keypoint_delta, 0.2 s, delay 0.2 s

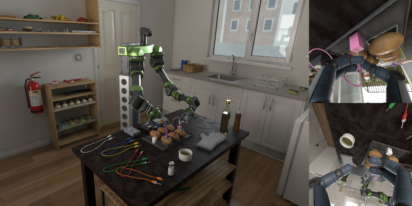R 57 556 1185, 43 85 29, -84 26 48, 34, tips 0 -26 129, 12 25 131, -12 25 131. L 232 708 1579, -63 75 -22, 10 -20 -97, 0, tips 0 8 130, 12 -1 127, -12 -13 131. Base. Camera 1549, 1 32 95, 100 -2 0

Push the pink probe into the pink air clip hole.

R500500500496501502504499498t500501500i500501500m500501500 L500515500t500494497i500502499m500515489 B500500500
